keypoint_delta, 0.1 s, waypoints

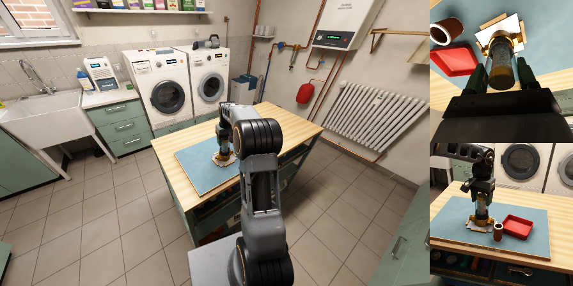R 56 499 591, 0 100 0, -93 0 -36, 57. Camera 656, 0 66 76, 100 0 0

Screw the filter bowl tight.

R500499499508500503493501499
